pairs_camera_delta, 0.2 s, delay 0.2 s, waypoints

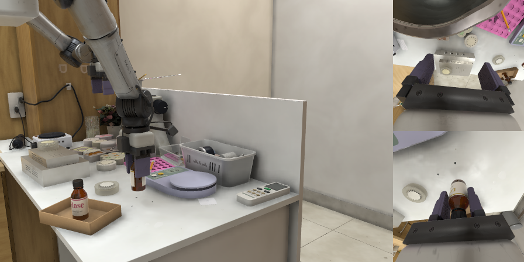R -153 101 885, 2 98 19, 61 14 -78, 38. L -349 -150 1262, 2 98 19, 61 14 -78, 94. Camera 364, -2 -98 -19

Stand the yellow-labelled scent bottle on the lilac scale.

R: position x=+71 y=-33 z=+53 rotation rx=-0.1 ry=-0.3 rz=-0.2 grip=-4 | L: position x=+0 y=+0 z=+1
